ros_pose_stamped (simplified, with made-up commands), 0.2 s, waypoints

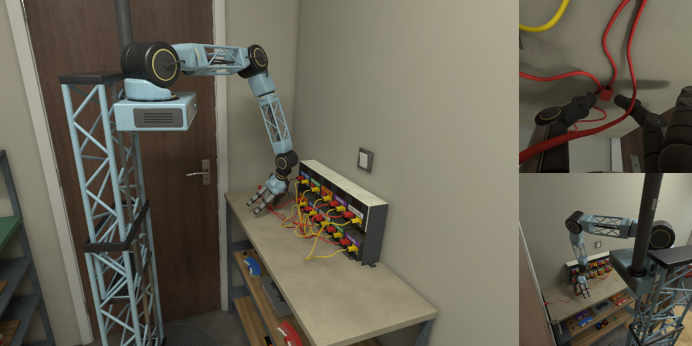R 514 395 38, -19 32 -93, -85 -53 0, 30, tips 0 -28 176, 30 124 158, 0 25 178, -30 125 157. Base. Camera 285 -1076 737, 11 94 -34, 99 -11 2
pose: {position: {x: 0.5140, y: 0.3946, z: 0.0379}, orientation: {x: -0.860, y: 0.474, z: 0.165, w: 0.093}}
gripper: {position: 0.0299}
thumb: {thumb_x: 0.0000, thumb_y: -0.0277, thumb_z: 0.1759}
index: {index_x: 0.0303, index_y: 0.1239, index_z: 0.1578}
middle: {middle_x: 0.0000, middle_y: 0.0255, middle_z: 0.1780}
ring: {ring_x: -0.0303, ring_y: 0.1246, ring_z: 0.1571}
base: {forward: 0.0000, left: 0.0000, turn_left: 0.000}

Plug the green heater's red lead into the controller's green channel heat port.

pose: {position: {x: 0.5137, y: 0.3947, z: 0.0321}, orientation: {x: -0.860, y: 0.474, z: 0.165, w: 0.093}}
gripper: {position: 0.0295}
thumb: {thumb_x: 0.0000, thumb_y: -0.0278, thumb_z: 0.1758}
index: {index_x: 0.0303, index_y: 0.1257, index_z: 0.1560}
middle: {middle_x: 0.0000, middle_y: 0.0256, middle_z: 0.1779}
ring: {ring_x: -0.0303, ring_y: 0.1249, ring_z: 0.1569}
